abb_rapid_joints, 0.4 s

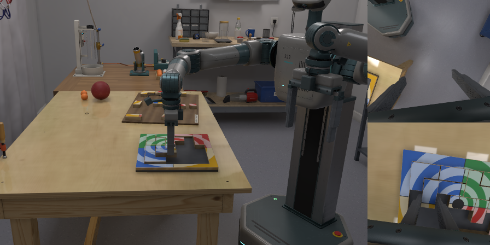R joints 87 12 -91 61 -92 87 81, 744 -63 53, -1 0 -100, -54 -84 1, 38. L joints 110 58 -94 92 101 -103 35, 603 427 258, 0 0 -100, 0 100 0, 128. Torso joints 599. Base. Camera 1484 1032 620, -56 -76 -33, -81 58 2
T_ROB_R: MoveAbsJ [87.2,11.9,-91.1,60.8,-91.5,87.3,81.5], vmax, fine, tool0;
T_ROB_R: g_MoveTo 37.9;
T_ROB_L: MoveAbsJ [110.4,57.9,-94.2,91.7,101.2,-102.5,34.7], vmax, fine, tool0;
T_ROB_L: g_MoveTo 128.0;
Set_torso [598.8];
Set_base [0.0,0.0,0.0];

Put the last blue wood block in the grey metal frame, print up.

T_ROB_R: MoveAbsJ [86.3,11.8,-91.4,60.5,-92.0,86.4,81.3], vmax, fine, tool0;
T_ROB_R: g_MoveTo 26.1;
